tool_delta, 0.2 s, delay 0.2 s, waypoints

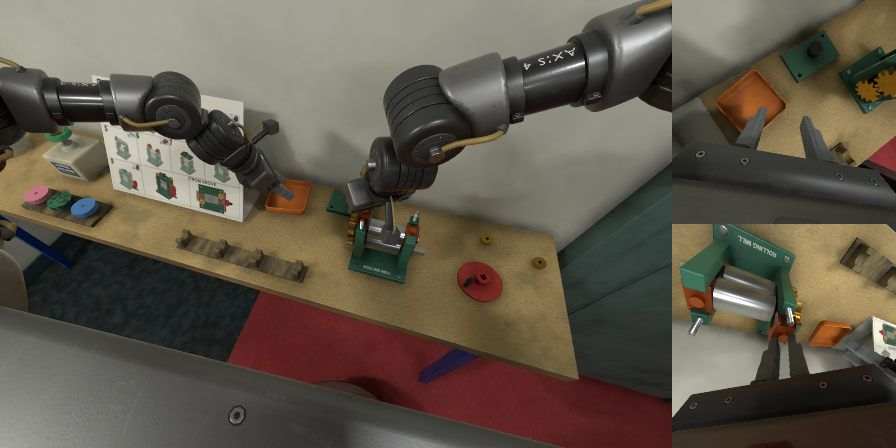R 60 448 369, -13 91 40, -95 0 -32, 13. L -124 502 470, 44 87 24, 48 0 -88, 48. Base. Head 12 54. Camera 1483, 0 81 59, 100 0 0

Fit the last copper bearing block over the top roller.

R506498512497498501487 L499500500 B500500500 E499500
